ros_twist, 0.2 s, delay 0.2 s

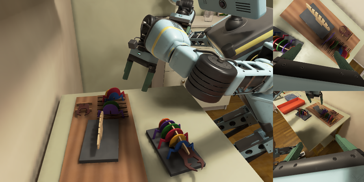R 382 -186 268, 32 73 -60, 94 -31 13, 110. L 555 232 182, 29 26 -92, 67 -75 0, 110. Base. Camera 500 902 519, 6 -87 -49, -100 -8 1

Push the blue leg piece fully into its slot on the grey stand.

right_twist: {linear: {x: 0.000, y: 0.000, z: 0.000}, angular: {x: 0.00, y: 0.00, z: 0.00}}
right_gripper: {position: 0.110}
left_twist: {linear: {x: 0.000, y: 0.000, z: 0.000}, angular: {x: 0.00, y: 0.00, z: 0.00}}
left_gripper: {position: 0.110}
cmd_vel: {linear: {x: 0.039, y: 0.018}, angular: {z: -0.09}}
